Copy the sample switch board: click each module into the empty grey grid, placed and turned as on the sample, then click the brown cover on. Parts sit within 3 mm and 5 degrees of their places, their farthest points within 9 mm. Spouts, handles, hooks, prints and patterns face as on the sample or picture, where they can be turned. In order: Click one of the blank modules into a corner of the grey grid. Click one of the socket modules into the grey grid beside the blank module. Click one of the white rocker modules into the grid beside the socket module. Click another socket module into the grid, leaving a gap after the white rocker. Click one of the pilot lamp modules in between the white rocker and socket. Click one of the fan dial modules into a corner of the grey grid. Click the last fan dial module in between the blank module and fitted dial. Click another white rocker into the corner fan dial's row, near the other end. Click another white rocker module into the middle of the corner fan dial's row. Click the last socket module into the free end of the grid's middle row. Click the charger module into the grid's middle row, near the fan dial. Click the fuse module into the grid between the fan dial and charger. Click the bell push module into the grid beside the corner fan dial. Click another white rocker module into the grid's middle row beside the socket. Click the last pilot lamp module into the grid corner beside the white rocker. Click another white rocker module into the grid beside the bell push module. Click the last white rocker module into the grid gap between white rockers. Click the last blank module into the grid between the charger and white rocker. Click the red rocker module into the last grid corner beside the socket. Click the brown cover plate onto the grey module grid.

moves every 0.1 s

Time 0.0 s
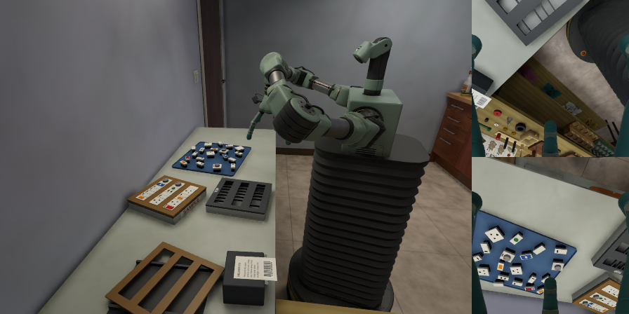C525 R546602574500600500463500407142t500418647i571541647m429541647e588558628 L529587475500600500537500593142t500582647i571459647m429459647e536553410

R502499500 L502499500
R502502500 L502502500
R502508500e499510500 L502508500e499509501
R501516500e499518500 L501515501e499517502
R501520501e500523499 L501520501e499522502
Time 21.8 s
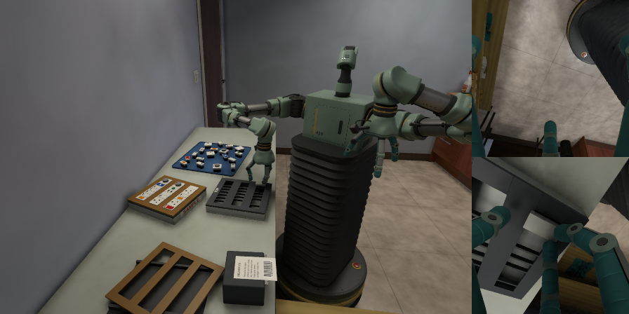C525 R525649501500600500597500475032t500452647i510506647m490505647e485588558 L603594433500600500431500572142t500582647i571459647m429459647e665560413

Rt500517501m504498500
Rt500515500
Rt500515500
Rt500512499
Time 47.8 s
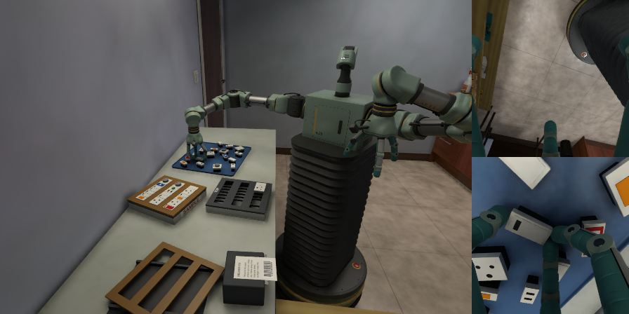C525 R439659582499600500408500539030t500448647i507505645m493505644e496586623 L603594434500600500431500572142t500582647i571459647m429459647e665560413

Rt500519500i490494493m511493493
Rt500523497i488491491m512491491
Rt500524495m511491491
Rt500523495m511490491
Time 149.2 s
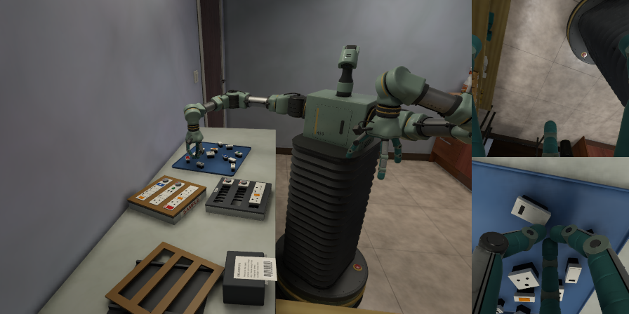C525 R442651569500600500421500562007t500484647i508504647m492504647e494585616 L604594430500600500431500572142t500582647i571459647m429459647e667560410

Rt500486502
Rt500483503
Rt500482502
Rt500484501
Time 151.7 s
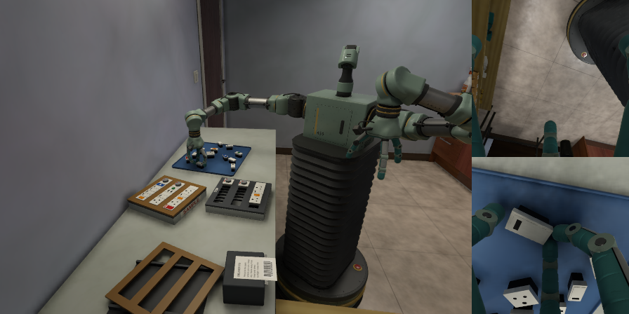C525 R442659568499600500421499561039t500440647i510505646m490506647e493588616 L604594430500600500431500572142t500582647i571459647m429459647e667560410

hold
Rt500522500i489494493m512494493
hold
Rt500519499i489494493m511494493
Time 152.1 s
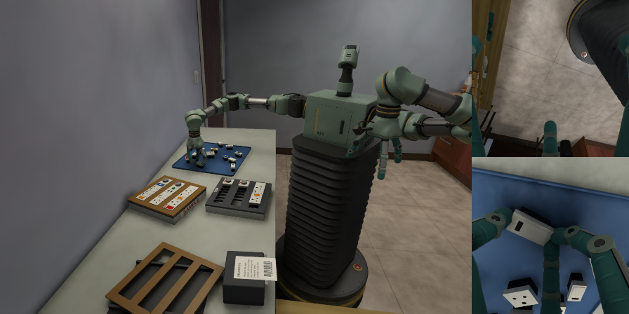C525 R442659568499600500421500561029t500449648i506505645m494506645e493588616 L604594430500600500431500572142t500582647i571459647m429459647e667560410

Rt500524496i488491491m512491491
Rt500525496
Rt500524496
Rt500522496i489489491m511489491
Ri491490492
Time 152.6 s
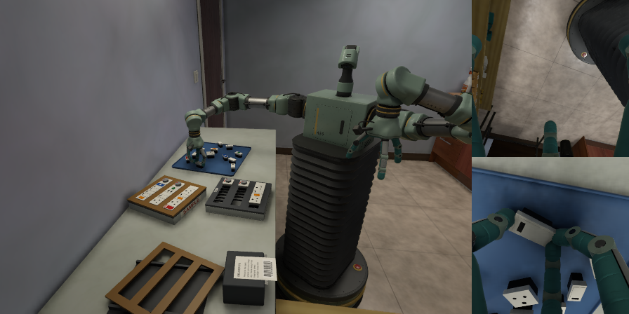C525 R442659568499600500421500561029t500452648i506507645m494507645e493588616 L604594430500600500431500572142t500582647i571459647m429459647e667560410

hold
hold
R501485500
R502471499500501500500
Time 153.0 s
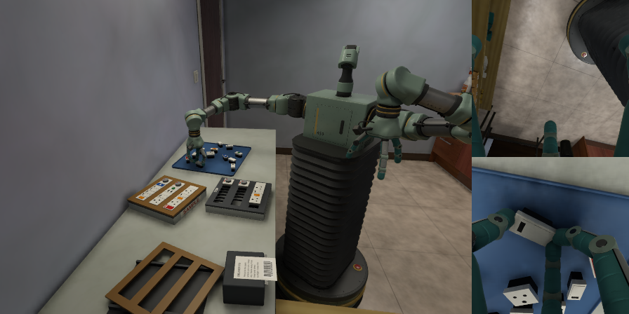C525 R442657568499600500421500561029t500452648i507507644m495507645e493588616 L604594430500600500431500572142t500582647i571459647m429459647e667560410

R503457496500503500500
R505452492500507500500
R508461485500513500500
R511474478500519500500
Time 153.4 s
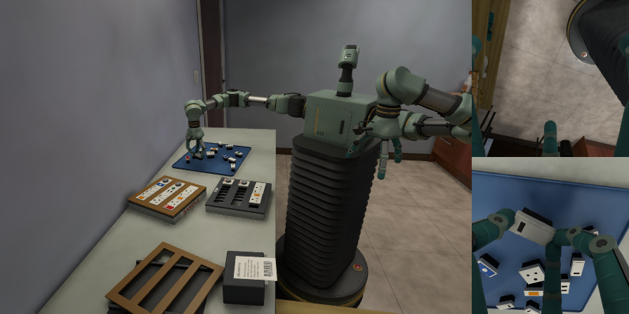C525 R443644565499600500426500568029t500452648i507507644m495507645e494584616 L604594430500600500431500572142t500582647i571459647m429459647e667560410

R513488473500522500500
R514495471500524500500
R514498471501525500500
R514499471500525500500
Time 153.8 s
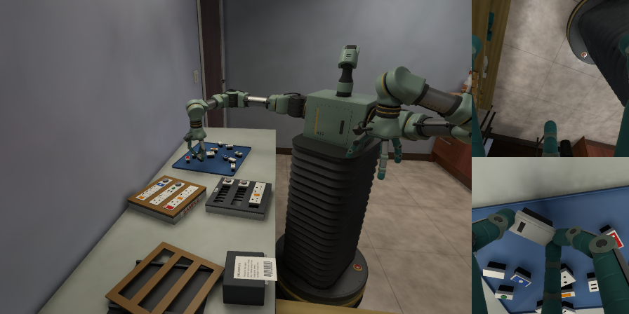C525 R447643556500600501447499585029t500452648i507507644m495507645e492584612 L604594430500600500431500572142t500582647i571459647m429459647e667560410

R514499471500525500500
R514499471500525501500
R514499471500525501500
R514499471500525500500
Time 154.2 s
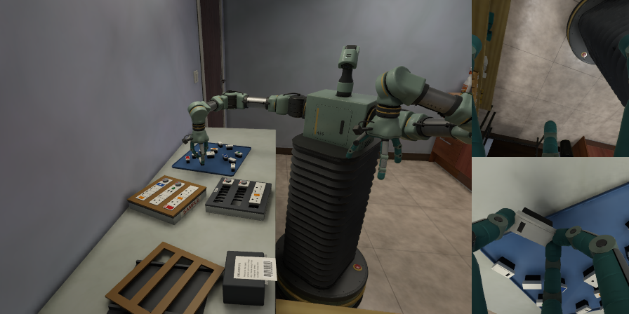C525 R452643547499600501472499596029t500452648i507507644m495507645e490584607 L604594430500600500431500572142t500582647i571459647m429459647e667560410

R514500471500525500500
R514499471500525500500
R514499471500525501500
R514499471500525501500
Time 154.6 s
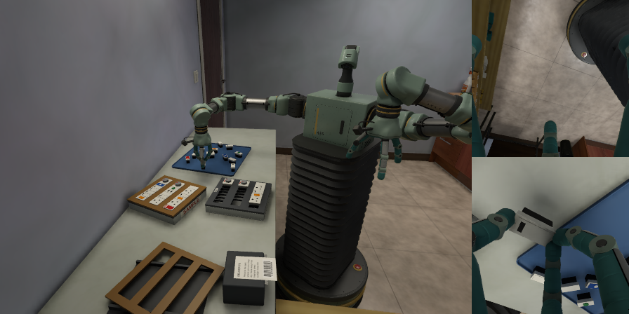C525 R456643538499600501499499600029t500452648i507507644m495507645e488586601 L604594430500600500431500572142t500582647i571459647m429459647e667560410

R514499470500525501500
R514499471499525500500
R514500471500525500500
R514500471499525500500
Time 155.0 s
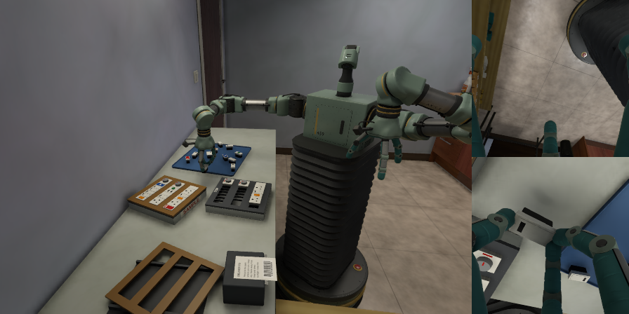C525 R460643528499600502526499596029t500452648i507507644m495507645e486587595 L604594430500600500431500572142t500582647i571459647m429459647e667560410

R514499471500525501500
R514499471500525501500
R514499471500525501500
R514500471500524500500
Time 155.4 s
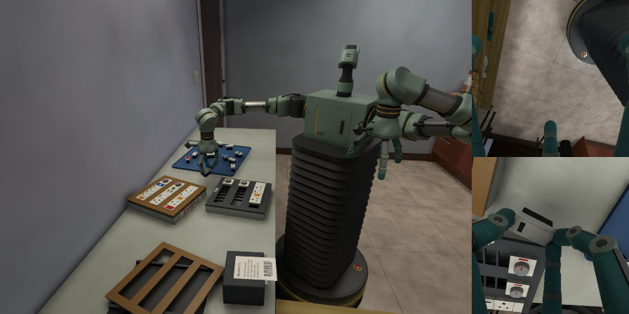C525 R465644519499600502552499586029t500452648i507507644m495507645e484589587 L604594430500600500431500572142t500582647i571459647m429459647e667560410

R514500471499524500500
R514499472499525500500
R514499472500525501500
R514499472500525501500
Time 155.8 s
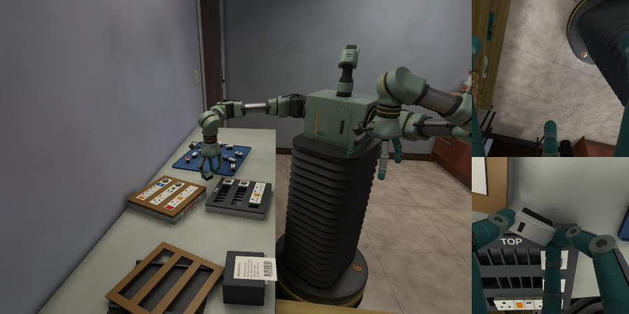C525 R469644510499600502573499568029t500452648i507507644m495507645e484591579 L604594430500600500431500572142t500582647i571459647m429459647e667560410

R514499471500525501500
R514500471500525501500
R513500471500525501500
R513500472499525500500
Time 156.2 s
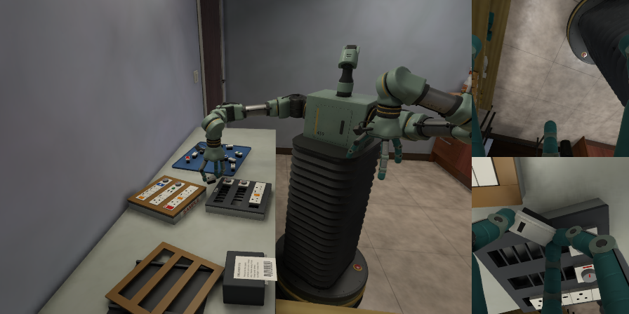C525 R473644500499600502589500546029t500452648i507507644m495507645e484592570 L604594430500600500431500572142t500582647i571459647m429459647e667560410

R513500472499525501500
R514499472499525501500
R514499471500525501500
R514499471500525501500
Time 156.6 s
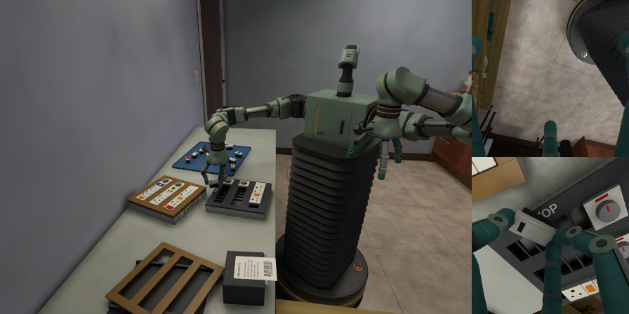C525 R477644491498600502598501520029t500452648i507507644m495507645e485594561 L604594430500600500431500572142t500582647i571459647m429459647e667560410

R514500472500524500500
R513500472499524501500
R513499472499524501500e507502470
R513499473499524501500e507498470
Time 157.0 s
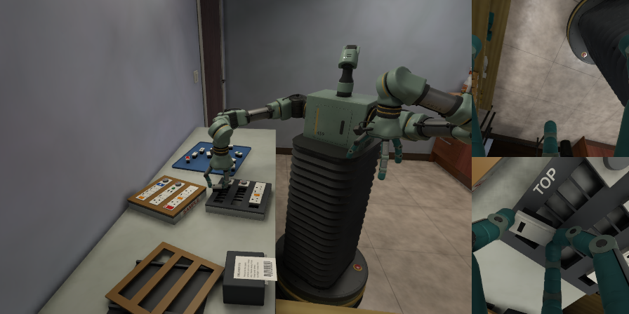C525 R482645482498600502600502493029t500452648i507507644m495507645e487596552 L604594430500600500431500572142t500582647i571459647m429459647e667560410

R511499477500520500500e507497474
R509499483500516500500e506499478
R506499490e504500486
R503499495499505501500
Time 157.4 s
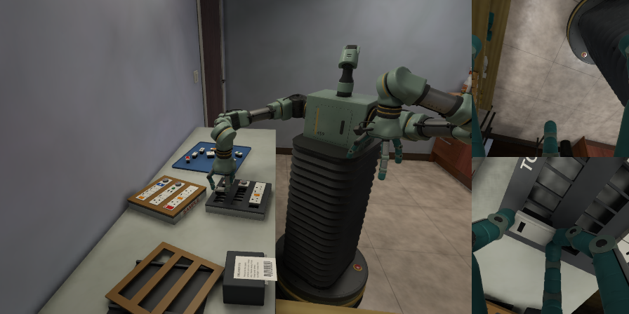C525 R484645476499600503597502476029t500452648i507507644m495507645e489595545 L605594430500600500431500572142t500582647i571459647m429459647e667560410

hold
hold
R500498502500500500500
hold
R500501502
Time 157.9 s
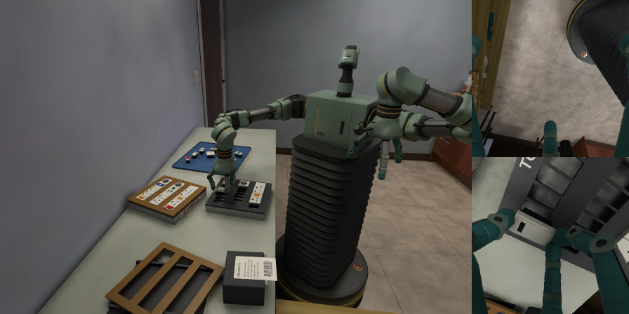C525 R484645476498600502597502475029t500452648i507507644m495507645e489595545 L604594430500600500431500572142t500582647i571459647m429459647e667560410

R499507502500501500500
R498512502
R499514502
R500514502
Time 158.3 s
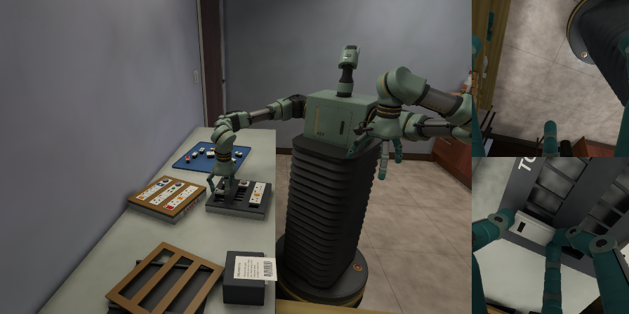C525 R484649476498600502597502474029t500452648i507507644m495507645e489597545 L604594430500600500431500572142t500582647i571459647m429459647e667560410

R501514502
R501513501
R501512501
R501510501501500500500
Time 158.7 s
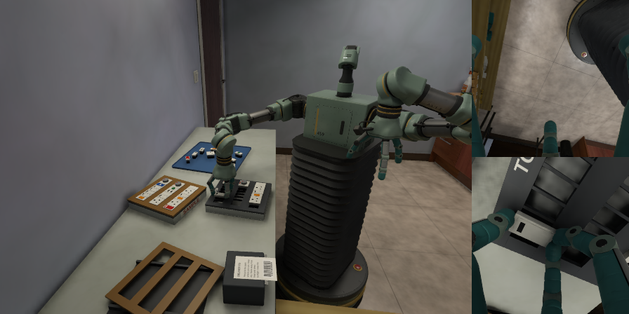C525 R484652476498600502597503474029t500452648i507507644m495507644e489600545 L605594430500600500431500572142t500582647i571459647m429459647e667560410

hold
R500505501
R500499501
R500497502
hold
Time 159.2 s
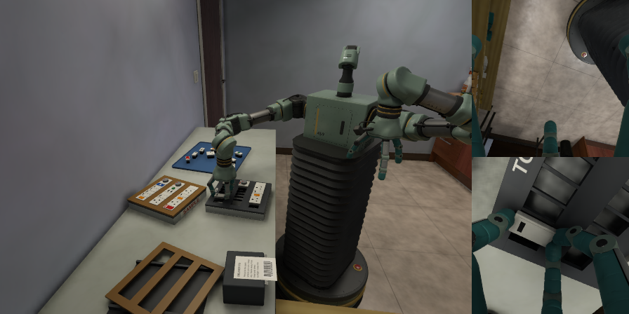C525 R484653476498600503597503475029t500452648i507507644m495507644e490600544 L605594430500600500431500572142t500582647i571459647m429459647e667560410

hold
hold
hold
Rt500496500i504502499m496502499
Rt500477498i506504500m494504500
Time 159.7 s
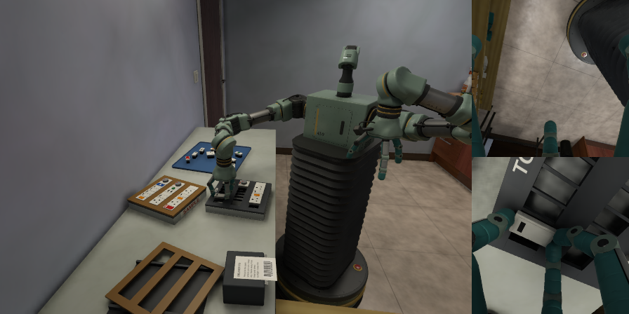C525 R484653476498600503597502475032t500450648i508508644m493508644e489600545 L604594430500600500431500572142t500582647i571459647m429459647e667560410

Ri506503499m494503499
Rt500479497i507503500m493504500
Rt500501499i502500501m497500501
Rt500510501i499497502m500497502
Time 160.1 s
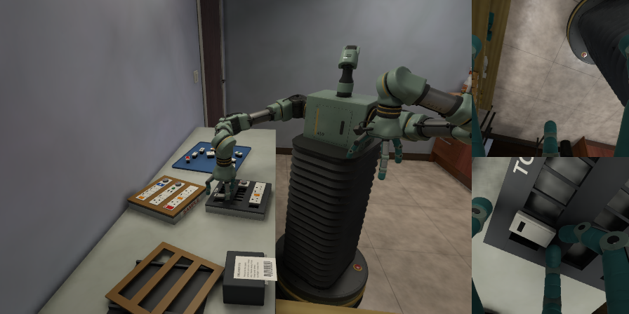C525 R484653476498600503597503475053t500431646i514511644m487511644e489600545 L604594430500600500431500572142t500582647i571459647m429459647e667560410

Rt500512501i496496501m502495501
Rt500508501i498497502m501497502
Rm501498501
Rm502497501
R500499501i500498501m502496501
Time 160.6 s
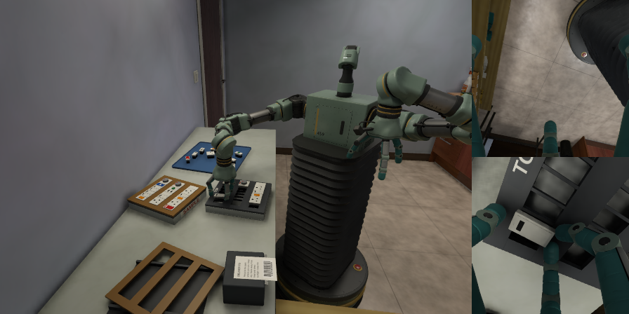C525 R484653476498600503597503475042t500441647i512508646m488508646e489600545 L605594430500600500431500572142t500582647i571459647m429459647e667560410

Rm502496501
Rm501496500
Ri499499499m500497499
R500497501m498498498
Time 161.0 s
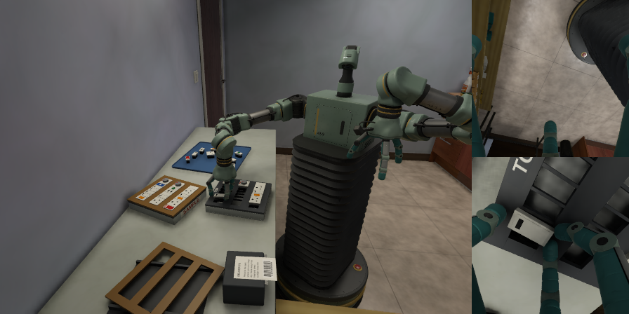C525 R484653476498600503597503475040t500442647i512507647m490506648e490600544 L605594430500600500431500572142t500582647i571459647m429459647e667560410

R501493501i499500498m495501499
R502489501i499501498m494503499
R501486501499500500500m495503499
R497488503498500499500i501501501m500501500
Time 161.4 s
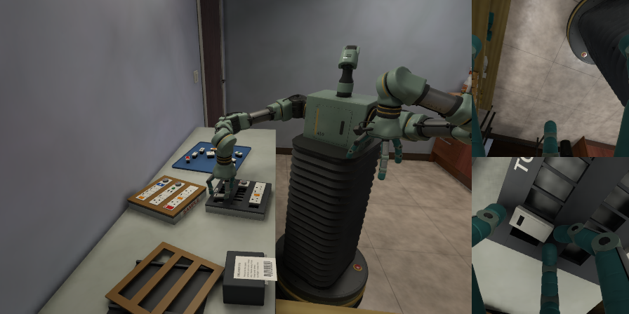C525 R484651476498600503597503475043t500442647i511507645m485508646e489598544 L604594430500600500431500572142t500582647i571459647m429459647e667560410

R490491505497500498500m503500501
R488495505i501500502m504499501
R490497504498500499500
Rm502499500
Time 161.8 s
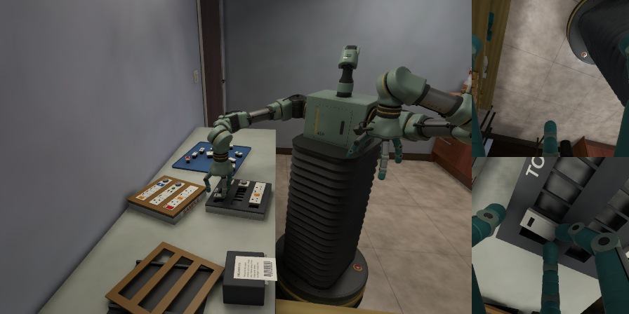C525 R481649477500600501597500474043t500442647i512508647m487508647e489598546 L604594430500600500431500572142t500582647i571459647m429459647e667560410

hold
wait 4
R500499502
hold
hold
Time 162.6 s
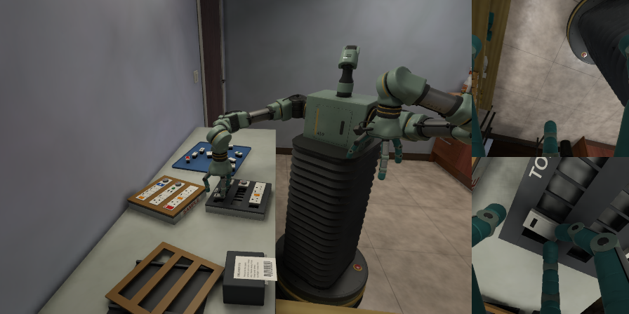C525 R481649477500600500597500474042t500442647i512507647m488507647e488598547 L604594430500600500431500572142t500582647i571459647m429459647e667560410

R500499502t500521500i495497500m505497500
Rt500519501
Rt500518500
Rt500516499
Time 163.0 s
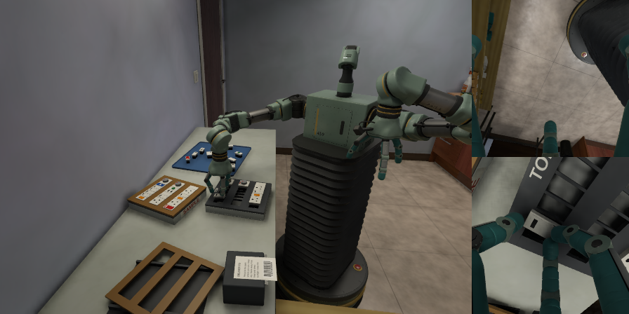C525 R480649477500600500597500475021t500462647i508505647m493504647e488598547 L604594430500600500431500572142t500582647i571459647m429459647e667560410

Rt500515499
hold
hold
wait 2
R501503501
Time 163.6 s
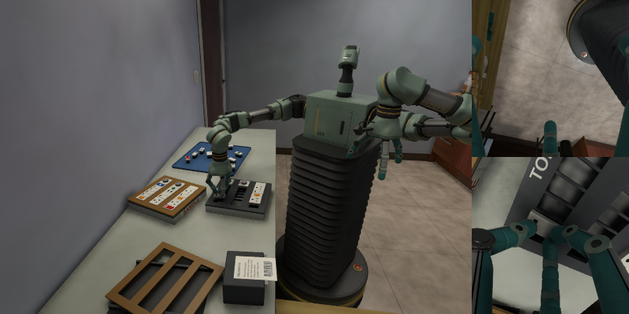C525 R480649477500600500597500475012t500475647i508505647m493504647e488598547 L604594430500600500431500572142t500582647i571459647m429459647e667560410

R502508501
R502513502
R502515502i499499499
R501522503
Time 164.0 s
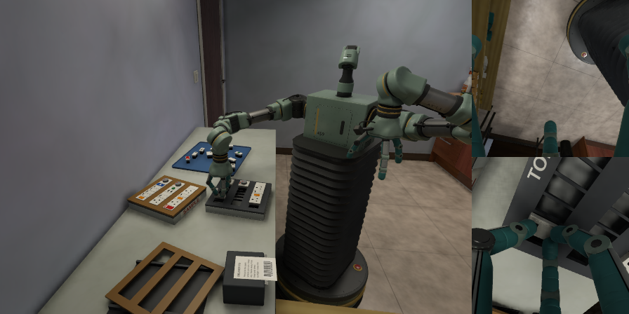C525 R481650477500600500597500475012t500475647i507504647m493504647e488599547 L605594430500600500431500572142t500582647i571459647m429459647e667560410

R501528503t500502500
R501528503t500503500i498499499
Rt500504500i498500500m500502501
Rt500505500i497500501m500503501
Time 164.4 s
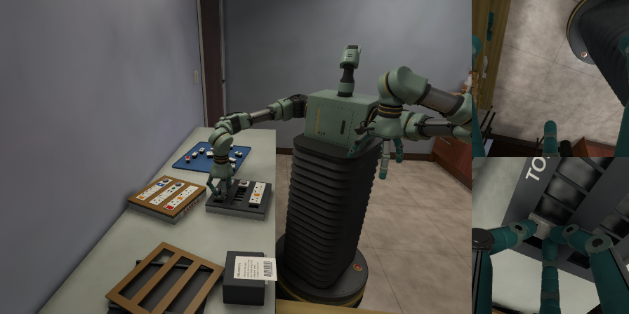C525 R481652477498600499597502474012t500475646i507504646m493503646e489600547 L605594430500600500431500572142t500582647i571459647m429459647e667560410

Rt500506500m500503502
hold
hold
R501511503
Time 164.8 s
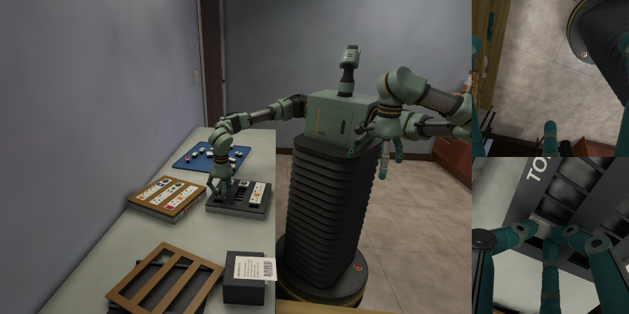C525 R481652477498600499597502474011t500476647i507504646m493504646e489600547 L605594430500600500431500572142t500582647i571459647m429459647e666560410

R501498504
R502482513501499498500
R503469525500498499500t500496500m500501500
R506466544499497499500t500495500m501500499
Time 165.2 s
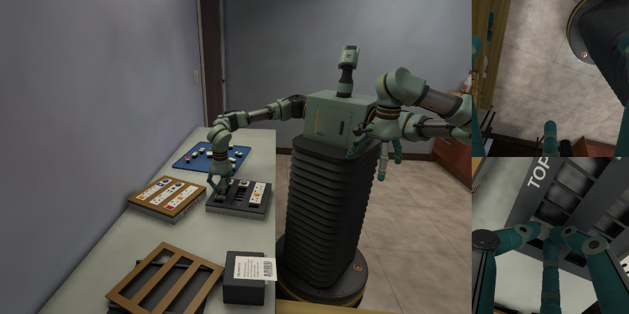C525 R481647481500600500597500476010t500478647i506504647m492505648e488598550 L604594429500600501431500572142t500582647i571459647m429459647e667560410

R508474559499496500500
R508487570500495500500
R507495573500494500500
R506499574501494499500
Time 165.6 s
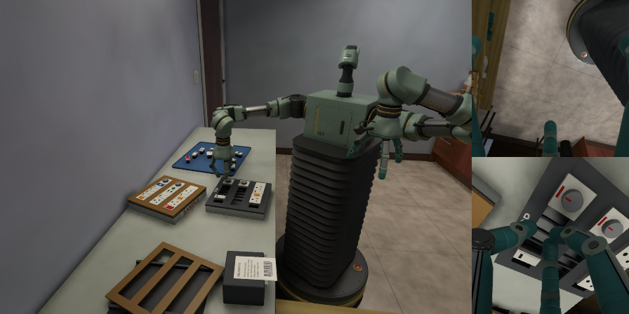C525 R483642502499600499598501481012t500475646i506504647m492505647e484595569 L605594430500600500431500572142t500582647i571459647m429459647e667560410

R507500574501494499500
R508499575501494499500
R509499575500494500500
R508499575500494500500
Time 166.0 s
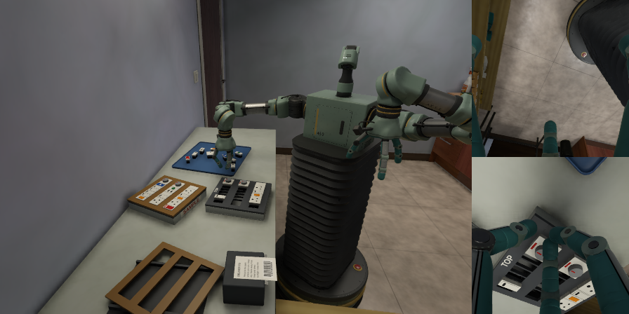C525 R484643526500600500599500488012t500475646i506504647m492505647e486594593 L604594430500600500431500572142t500582647i571459647m429459647e667560410

R508499575500494500500
R508499574501494500500
R508499574501495499500
R508499574501495500500
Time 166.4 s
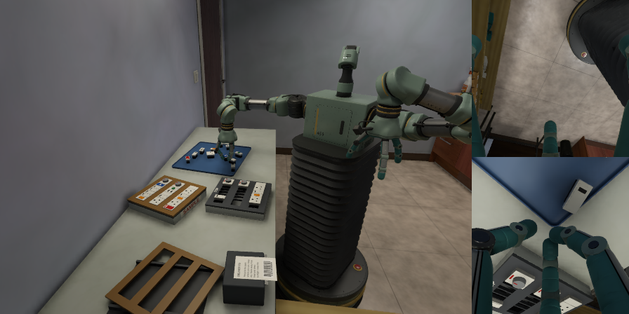C525 R486643550500600500600500494012t500475646i506504647m492505647e494591616 L604594430500600500431500572142t500582647i571459647m429459647e667560410

R508498574500495500500
R508498574500494500500
R508498574500494500500
R508499574500494500500
